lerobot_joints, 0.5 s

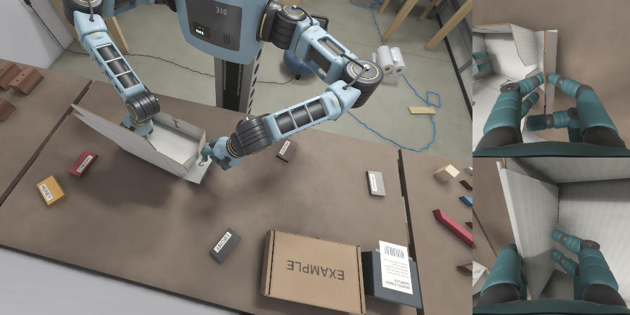R joints 103 11 -120 85 -85 91 158, 481 -129 826, 1 -48 -88, -1 88 -48, 6, tips 19 -15 132, 19 8 130, -19 7 130, -19 -15 132. L joints 97 63 -99 102 -67 70 126, 478 198 896, 1 -45 -90, -2 89 -45, 0, tips 18 1 129, 19 -12 131, -19 -28 131, -19 -21 84. Torso joints 610. Base. Camera 728 349 1489, -43 -15 -89, -43 90 6
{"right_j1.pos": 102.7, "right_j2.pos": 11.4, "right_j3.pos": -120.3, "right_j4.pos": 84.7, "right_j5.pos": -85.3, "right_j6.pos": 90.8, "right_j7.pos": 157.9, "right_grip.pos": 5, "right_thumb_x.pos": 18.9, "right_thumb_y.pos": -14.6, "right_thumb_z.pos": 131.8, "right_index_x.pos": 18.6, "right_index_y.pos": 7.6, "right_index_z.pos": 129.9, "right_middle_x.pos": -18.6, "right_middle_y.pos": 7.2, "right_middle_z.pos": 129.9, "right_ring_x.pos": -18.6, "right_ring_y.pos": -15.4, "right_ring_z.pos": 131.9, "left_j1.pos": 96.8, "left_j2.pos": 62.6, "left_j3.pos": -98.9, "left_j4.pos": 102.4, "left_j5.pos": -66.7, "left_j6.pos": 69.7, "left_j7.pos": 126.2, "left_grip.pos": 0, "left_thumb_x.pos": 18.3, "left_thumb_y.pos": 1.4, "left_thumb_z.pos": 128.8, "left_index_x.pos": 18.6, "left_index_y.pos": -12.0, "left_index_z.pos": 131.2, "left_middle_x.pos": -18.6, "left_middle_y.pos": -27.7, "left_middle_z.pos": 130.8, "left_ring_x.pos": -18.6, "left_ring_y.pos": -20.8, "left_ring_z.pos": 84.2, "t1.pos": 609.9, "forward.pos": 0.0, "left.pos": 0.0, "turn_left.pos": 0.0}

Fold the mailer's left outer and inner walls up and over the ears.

{"right_j1.pos": 102.4, "right_j2.pos": 10.4, "right_j3.pos": -120.8, "right_j4.pos": 84.1, "right_j5.pos": -85.5, "right_j6.pos": 91.4, "right_j7.pos": 158.2, "right_grip.pos": 0, "right_thumb_x.pos": 18.9, "right_thumb_y.pos": -5.5, "right_thumb_z.pos": 128.6, "right_index_x.pos": 18.6, "right_index_y.pos": 3.3, "right_index_z.pos": 129.6, "right_middle_x.pos": -18.6, "right_middle_y.pos": 3.9, "right_middle_z.pos": 129.6, "right_ring_x.pos": -18.6, "right_ring_y.pos": -2.5, "right_ring_z.pos": 126.9, "left_j1.pos": 102.6, "left_j2.pos": 55.5, "left_j3.pos": -101.0, "left_j4.pos": 102.9, "left_j5.pos": -69.7, "left_j6.pos": 73.4, "left_j7.pos": 135.4, "left_grip.pos": 0, "left_thumb_x.pos": 18.1, "left_thumb_y.pos": -12.6, "left_thumb_z.pos": 120.2, "left_index_x.pos": 18.6, "left_index_y.pos": 3.9, "left_index_z.pos": 124.5, "left_middle_x.pos": -18.6, "left_middle_y.pos": -27.6, "left_middle_z.pos": 130.8, "left_ring_x.pos": -18.6, "left_ring_y.pos": -20.9, "left_ring_z.pos": 83.9, "t1.pos": 609.7, "forward.pos": 0.0, "left.pos": 0.1, "turn_left.pos": 0.0}
